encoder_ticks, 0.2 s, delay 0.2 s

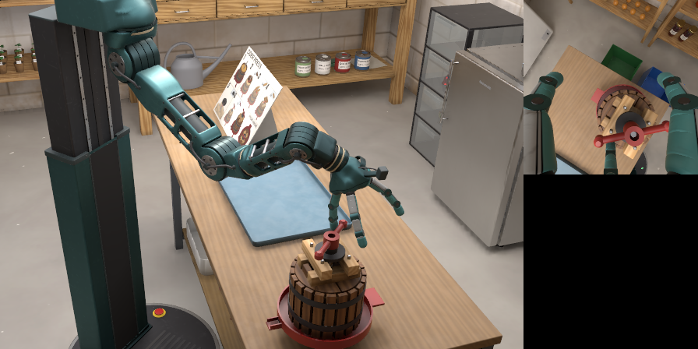R joints 9 53 74 34 -78 122, 741 -44 322, 45 -6 -89, -60 -76 -26, 148, tips 0 -84 152, 72 42 152, -79 46 149. Torso joints 702. Base. Camera 1107 -1163 1143, -42 75 -52, 86 50 2
2152,2650,2888,2440,1164,3436,148,0,-84,152,72,42,152,-79,46,149,702,0,0,2048

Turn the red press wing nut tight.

2153,2637,2966,2431,1142,3475,133,0,-85,152,72,42,153,-47,27,159,702,0,0,2049
